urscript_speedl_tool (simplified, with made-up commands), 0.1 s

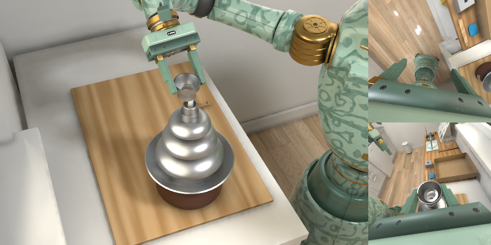R 8 667 724, 36 57 -74, -90 0 -44, 55. L 441 731 473, 0 100 0, -94 0 35, 110. Base. Camera 1045, 0 74 68, 100 0 0

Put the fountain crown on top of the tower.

right: speedl(in_tool([-0.072, -0.014, 0.042, 0.00, 0.00, 0.00]), a=5)
right: rq_move(158)
left: speedl(in_tool([0.000, 0.000, 0.000, 0.00, 0.00, 0.00]), a=5)
left: rq_move(0)
set_base([0.000, 0.000, 0.00])
